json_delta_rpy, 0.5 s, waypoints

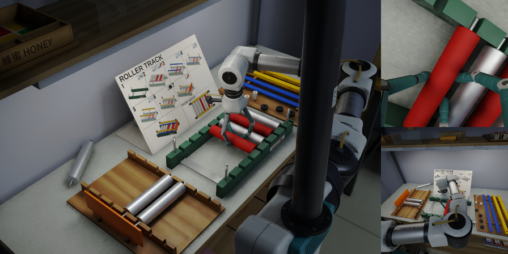R 473 -487 866, 1 -14 -99, -1 -99 14, 42, tips 0 -32 204, 23 11 199, -22 12 198. Base. Camera -163 513 1815, 51 -61 -61, -77 -64 -1

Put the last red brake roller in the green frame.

{"arm": {"position": {"x": -0.3, "y": 0.5, "z": 0.4}, "rotation": {"roll": 0.1, "pitch": 0.0, "yaw": 0.0}, "grip": 0.25, "thumb": {"thumb_x": 0.0, "thumb_y": -1.0, "thumb_z": -0.1}, "index": {"index_x": 0.6, "index_y": 0.5, "index_z": 0.2}, "middle": {"middle_x": -1.0, "middle_y": 1.0, "middle_z": 1.0}}, "base": {"forward": 0.0, "left": 0.2, "turn_left": 0.0}}
